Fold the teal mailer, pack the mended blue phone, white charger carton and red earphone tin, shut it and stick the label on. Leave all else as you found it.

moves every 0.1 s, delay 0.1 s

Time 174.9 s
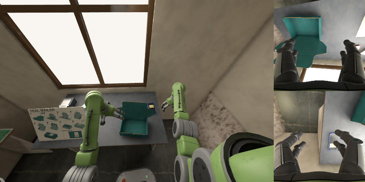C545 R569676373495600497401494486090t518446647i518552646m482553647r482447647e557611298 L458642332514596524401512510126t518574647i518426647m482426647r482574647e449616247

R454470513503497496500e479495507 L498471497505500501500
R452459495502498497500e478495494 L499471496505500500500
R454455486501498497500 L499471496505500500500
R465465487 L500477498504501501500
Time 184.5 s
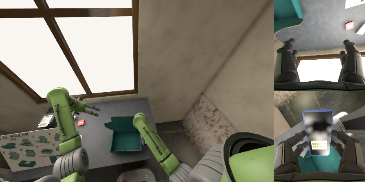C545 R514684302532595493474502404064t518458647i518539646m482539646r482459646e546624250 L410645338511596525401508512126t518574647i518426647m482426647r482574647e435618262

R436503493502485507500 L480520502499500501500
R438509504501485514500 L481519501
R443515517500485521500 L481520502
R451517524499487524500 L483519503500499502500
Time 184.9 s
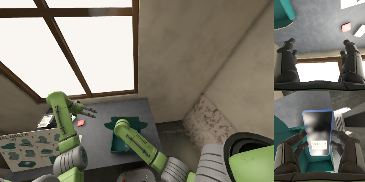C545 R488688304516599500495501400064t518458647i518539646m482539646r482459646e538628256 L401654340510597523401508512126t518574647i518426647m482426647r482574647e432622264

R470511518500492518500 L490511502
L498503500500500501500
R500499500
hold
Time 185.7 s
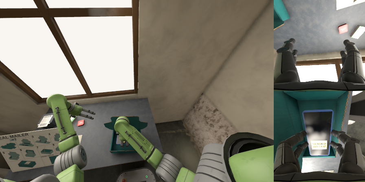C545 R479691309500600501502501400064t518458647i518539646m482539646r482459646e537631258 L398657340509597523401506512126t518574647i518426647m482426647r482574647e431623265

R501500499
hold
hold
L501499499
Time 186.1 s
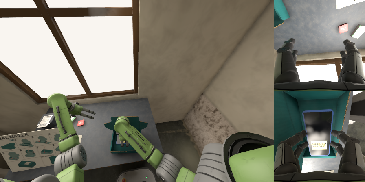C545 R479691309500600501502501400064t518458647i518539646m482539646r482459646e537631257 L398657341509597523401506512126t518574647i518426647m482426647r482574647e431623265

R501506500
R501523501
R501537502
R501542502
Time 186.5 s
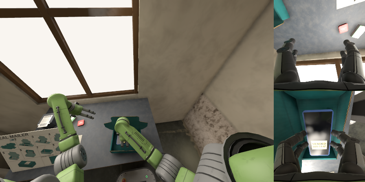C545 R479700309501600500502500400064t518458647i518539646m482539646r482459646e537633258 L398657341509597523401506512126t518574647i518426647m482426647r482574647e431623265

R502539502
R502528500
R501516499
R500506499
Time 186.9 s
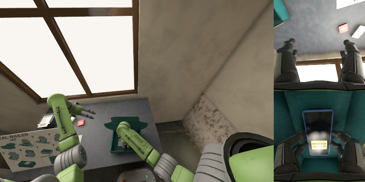C545 R479713310501600500502500400064t518458647i518539646m482539646r482459646e536637259 L398657341509597523401506512126t518574647i518426647m482426647r482574647e431623265

hold
hold
hold
R501501499t500509499i500486498m500486498r500514498
Rt500502500i500498500m500498500r500503500
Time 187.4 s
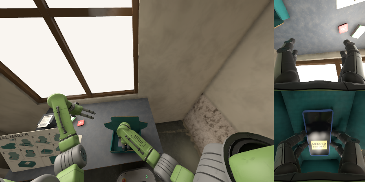C545 R479713310500600501502501400066t518457647i518540646m482540646r482458646e536637259 L398657341509597523401506512126t518574647i518426647m482426647r482574647e431623265

Rt500499500i500501500m500501500r500499500
Rt500499500i500501500m500501500r500499500
Rt500498500i500502500m500502500r500498500
Rt500498500i500502500m500502500r500498500
Rt500493500i500509500m500509500r500493500
Rt500495500i500511500m500510500r500495500
Rt500497500i500511500m500511500
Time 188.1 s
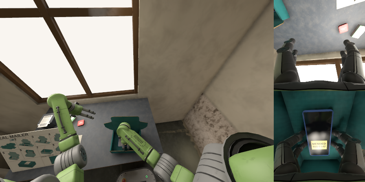C545 R479713310500600501502501400076t518452647i518544646m482544646r482453646e536637259 L398657341509597523401506512126t518574647i518426647m482426647r482574647e431623265

Ri500508500m500508500
hold
hold
Ri500501500
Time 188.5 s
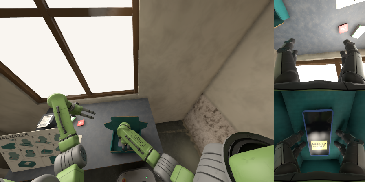C545 R479713310500600501502501400086t518451647i518553646m482553646r482451646e536637259 L398657341509597523401506512126t518574647i518426647m482426647r482574647e431623265

R502500498i500500501m500501500
R502498498i500499500m500500501
R501495499500500500500i500498500m500498500
R500489499i500497500m500496500
R501480499i500497500
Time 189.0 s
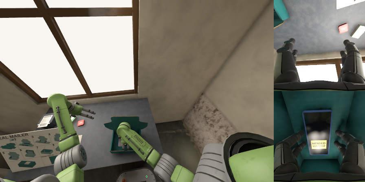C545 R479710310500600500502500400084t518451647i518551647m482551646r482451646e536636258 L398657341509597523401506512126t518574647i518426647m482426647r482574647e431623265

R501469499
R501458497
R507453491500501496500
R524459482500506487500
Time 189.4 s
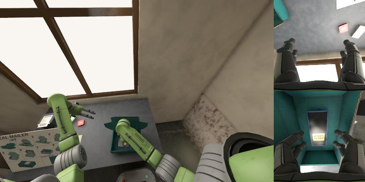C545 R480695308502600501502501400082t518451647i518549647m482549646r482451646e538632257 L398657341509597523401506512126t518574647i518426647m482426647r482574647e431623265

R540469477500510481500
R550478478498510479500
R556485486496508483500
R560492499493506491500
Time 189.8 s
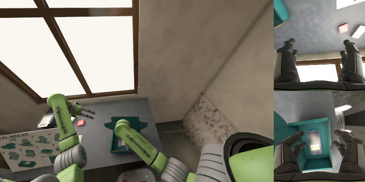C545 R501684300527596498489501401082t518451647i518549647m482549646r482451646e543625252 L398657341509597523401506512126t518574647i518426647m482426647r482574647e431623265

R563498509490504497500
R564502513489502500500
R563503515489502502500
R562505518490502504500
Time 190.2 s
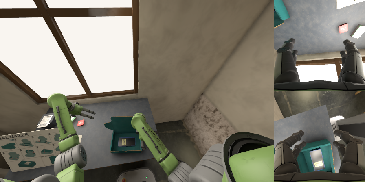C545 R526684305526595482484486402082t518451647i518549647m482549646r482451646e547624249 L398657341509597523401506512126t518574647i518426647m482426647r482574647e430623265

R560507523491501507500
R558510528493501511500
R555510533496501514500
R552507538501500516500
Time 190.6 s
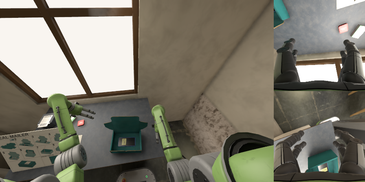C545 R550688317509595470486472405082t518451647i518549647m482549646r482451646e548627258 L398657341509597523401506512126t518574647i518426647m482426647r482574647e431623265

R547502543507500518500
R542497547514501519500
R534494541516501515500
R519495523511500508500
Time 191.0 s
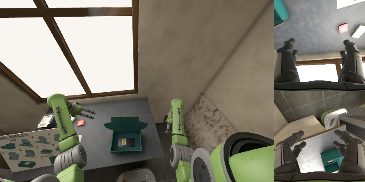C545 R566688335483597484491482402082t518451647i518549647m482549646r482451646e555629271 L398657341509597523401506512126t518574647i518426647m482426647r482574647e430623264

hold
R500499499
hold
hold
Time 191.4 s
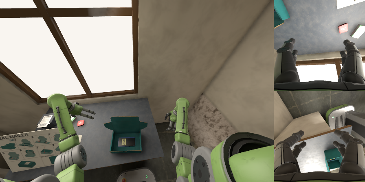C545 R568687338482598488492486401082t518451647i518549647m482549646r482451646e556630272 L398657341509597523401506512126t518574647i518426647m482426647r482574647e431623265

hold
R501496500 L501496499
R501489500e501488502 L500489499e499490501
R500483499e500481501 L500483499e499484502
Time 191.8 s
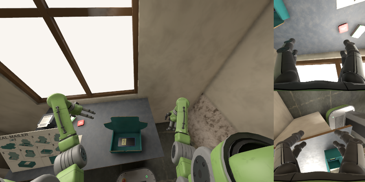C545 R568687338482598488492486401082t518451647i518549647m482549646r482451646e556629272 L398656341509597523401506512126t518574647i518426647m482426647r482574647e430623264

R500484498e500484501 L500484498e500485501
R500492498e500493501 L500492498e500492501
Re500498502
hold
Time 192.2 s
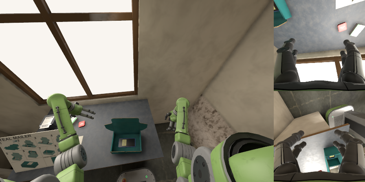C545 R568687338482598488492486401082t518451647i518549647m482549646r482451646e556629272 L398657341509597523401506512126t518574647i518426647m482426647r482574647e430623265

hold
hold
hold
B501506495
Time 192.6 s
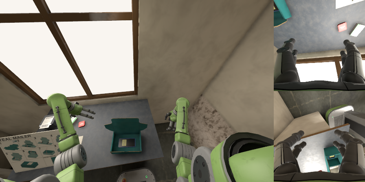C545 R568687338482598488492486401082t518451647i518549647m482549646r482451646e556629272 L398657341509597523401506512126t518574647i518426647m482426647r482574647e430623265

B504519485
B507533474
B508541468
B508541469
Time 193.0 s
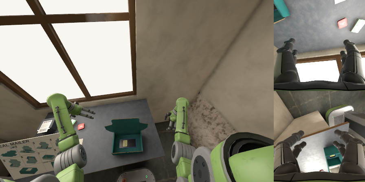C545 R567687338482598488492486401082t518451647i518549647m482549646r482451646e556629272 L397657341509597523401506512126t518574647i518426647m482426647r482574647e431623264

B506533475
B504519486
B503510492
B508515489
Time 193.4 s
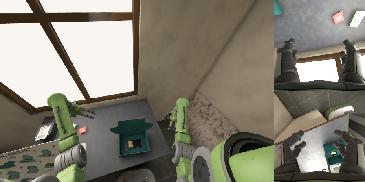C545 R570686338482598488492486401082t518451647i518549647m482549646r482451646e560629272 L400657341510597523401507512126t518574647i518426647m482426647r482574647e434623265

L507497499 B515528479
B521539473
B521542472
B519538476
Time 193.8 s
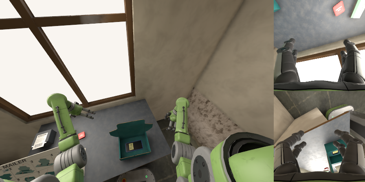C545 R567687338482598488492486401082t518451647i518549647m482549646r482451646e557629271 L397657341509597523401507512126t518574647i518426647m482426647r482574647e432623263

B512525484
hold
hold
hold
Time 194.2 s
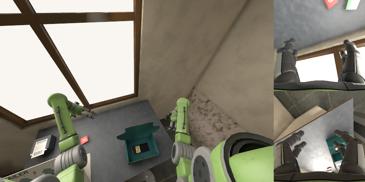C545 R571687337482598488492486401082t518451647i518549647m482549646r482451646e560629270 L401657340509597523401507512126t518574647i518426647m482426647r482574647e435623263

hold
hold
hold
hold
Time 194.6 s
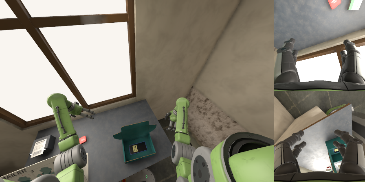C545 R567687338482598488492486401082t518451647i518549647m482549646r482451646e555629272 L397657341509597523401506512126t518574647i518426647m482426647r482574647e429623265

hold
hold
hold
L487514489498500501500t500496500i500504500m500504500r500496500
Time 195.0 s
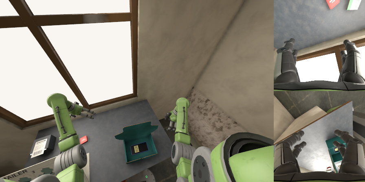C545 R568687338482598488492486401082t518451647i518549647m482549646r482451646e555629272 L397657340509597523401506512126t518574647i518426647m482426647r482574647e430623265

L466533481495500502500t500490500i500510500m500510500r500490500
L457542478494499502500t500488500i500511500m500512500r500489500
L456542478494499503500t500490499i500510499m500511499r500489499
L458540477494499504500t500493500i500510500m500511500r500489500
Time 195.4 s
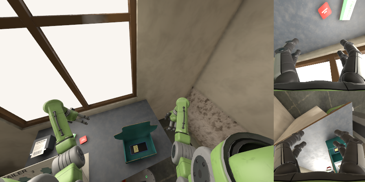C545 R568687338482598488492486401082t518451647i518549647m482549646r482451646e556629272 L381675331506599514401505511105t518561647i518440647m482440647r482560647e426627264

L461539476494499504500t500494500i500511500m500511500r500489500
L461539476494499504500t500495500i500512500m500511500r500488500
L461539477494500504500t500494500m500505500r500496500
L460539477494500504500t500493500i500504500m500505500r500496500
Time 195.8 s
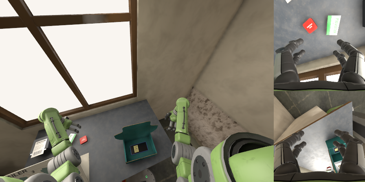C545 R568687338482598488492486401082t518451647i518549647m482549646r482451646e556629272 L363692321502600504401502510086t518553647i518452647m482451647r482549647e418630264

L462537478494499504500t500494500i500500499m500501500r500499500
L476523486t500497501i500511500m500512500r500488500
L491508494t500501500i500501500m500501500r500498500
Lt500499500i500501500m500501500r500499500
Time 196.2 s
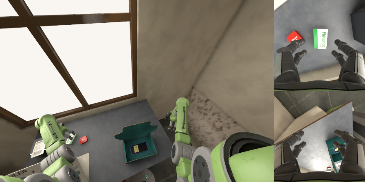C545 R568687338482598488492486401082t518451647i518549647m482549646r482451646e557629272 L355701316500600500400500509076t518549647i518457647m482458647r482543647e413629265

Lt500497500i500496500m500496500r500504500
Lt500497500
hold
L499509501497499500500
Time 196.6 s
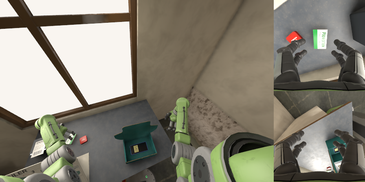C545 R568687338482598488492486401082t518451647i518549647m482549646r482451646e556629272 L355700316499600500400499509077t518547647i518454647m482454647r482546647e413630265

L497526503493497500500
L498533503492497500500
L500527501
L501521499499500501500
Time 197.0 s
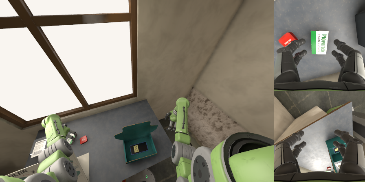C545 R568687337482598488492486401082t518451647i518549647m482549646r482451646e556629271 L354713317500600491400501506077t518547647i518454647m482454647r482546647e408625272

L501519498
L501514499
L501506499
hold
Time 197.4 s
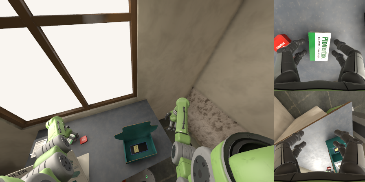C545 R568687338482598488492486401082t518451647i518549647m482549646r482451646e556629272 L354719317500600491400500506077t518547647i518454647m482454647r482546647e405623275

hold
Lt500498500i500503500m500502500r500498500
Lt500495500i500505500m500505500r500496500
hold
Lt500496500i500505500m500505500r500495500
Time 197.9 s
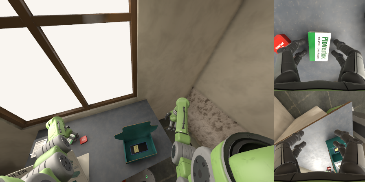C545 R568687338482598488492486401082t518451647i518549647m482549646r482451646e556629272 L354719317500600491400500506070t518543647i518457647m482457647r482543647e406623274

L501499499t500496500i500505500m500505500r500495500
Lt500496500i500505500m500505500r500495500
Lt500495500i500505500m500505500r500495500
Lt500495500i500505500m500505500r500495500
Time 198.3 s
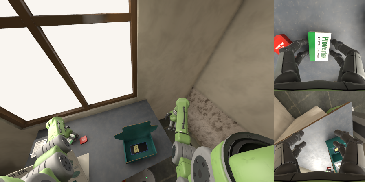C545 R568687338482598488492486401082t518451647i518549647m482549646r482451646e556629272 L354719317500600491400500506059t518538647i518463647m482463647r482538647e406623274

Lt500495500i500505500m500505500r500495500
Lt500494500i500505500m500505500r500495500
Lt500499500i500501500m500501500r500495500
Lt500496499i500505499m500505499r500495499
Lt500490498i500514497m500514497r500487497
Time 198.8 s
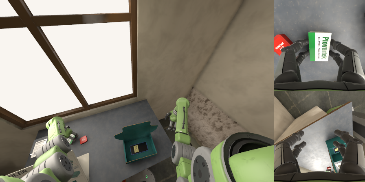C545 R568687338482598488492486401082t518451647i518549647m482549646r482451646e556629272 L354719317500600491400500506051t518533647i518466647m482466647r482533647e406623274

Lt500484496i500522494m500523494r500479494
L501496499t500484496i500524494m500524494r500478494
L501484499i500523494
L506473499499500499500
L523470499495500495500
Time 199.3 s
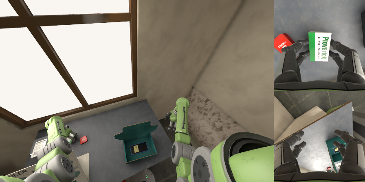C545 R568687338482598488492486401082t518451647i518549647m482549646r482451646e556629272 L356711317501599490400501506049t518532647i518468646m482468646r482532646e409625272

L542473500491501491500m500522494
L554477500488502489500
L559482499487503488500
L561487496488507490500
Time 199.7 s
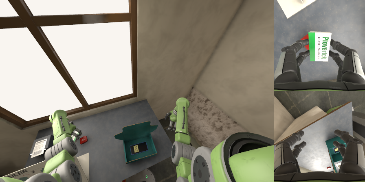C545 R568687338482598488492486401082t518451647i518549647m482549646r482451646e556629272 L376703317513596476401515508049t518532647i518468646m482468646r482532646e416625274

L562492492491512492500
L562498487495518495500e537516483
L562503482499523497500
L560505476501525499500
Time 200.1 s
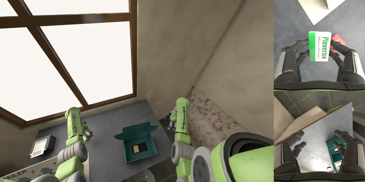C545 R568687337482598488492486401082t518451647i518549647m482549646r482451646e556629271 L401702312511593466407522530049t518532647i518468646m482468646r482532646e432631266

L559503471501526499500
L555500467500523499500
L551496463499520499500
L549493460498519498500
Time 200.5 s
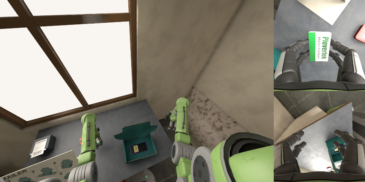C545 R568687338482598488492486401082t518451647i518549647m482549646r482451646e555629272 L424701299498594466423520561049t518532647i518468646m482468646r482532646e446636246

L548491459497518498500
L550489463498517500500
L553486469501517502500
L556483478504517504500
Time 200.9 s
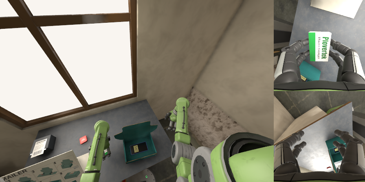C545 R568687338482598488492486401082t518451647i518549647m482549646r482451646e556629272 L449695283485594469444518581049t518532647i518468646m482468646r482532646e450633228

L558482487506517505500
L560485497507516503500
Re500499500 L560491506508514500500e500502516
L559499516508512495500
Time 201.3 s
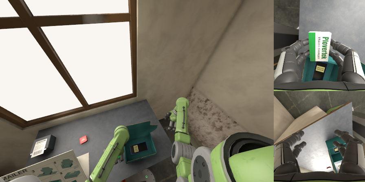C545 R568687338482598488492486401082t518451647i518549647m482549646r482451646e556628273 L474690285475596485463505593049t518532647i518468646m482468646r482532646e447630228

L557507523508510490500
L554512526507509487500
L549513525507508487500
L531508516505505491500
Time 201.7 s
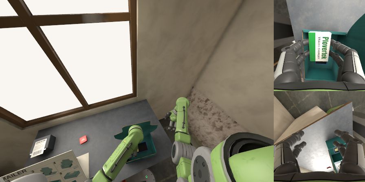C545 R568686338482598488492486401082t518451647i518549647m482549646r482451646e555628272 L495695295489599497476500597049t518532647i518468646m482468646r482532646e453635237

R499499499
hold
L499500499
L499503499
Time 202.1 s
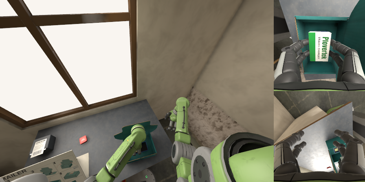C545 R568686338482598488492486401082t518451647i518549647m482549646r482451646e555628272 L496695296491600498476500597049t518532647i518468646m482468646r482532646e454636238

L499516501
L499530502500500499500
L499536503
L498536503
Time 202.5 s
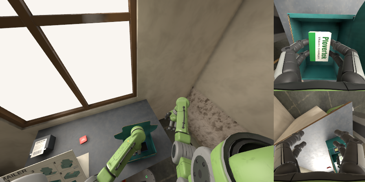C545 R568686338482598488492486401082t518451647i518549647m482549646r482451646e555628272 L496706297491600497476501597049t518532647i518468646m482468646r482532646e454639238

L499528501
L499519499
L499510498
hold
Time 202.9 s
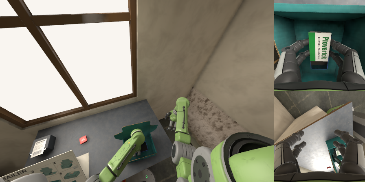C545 R568686338482598488492486401082t518451647i518549647m482549646r482451646e555628272 L496715298491600498476500597049t518532647i518468646m482468646r482532646e454641239

hold
hold
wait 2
L498500499
hold
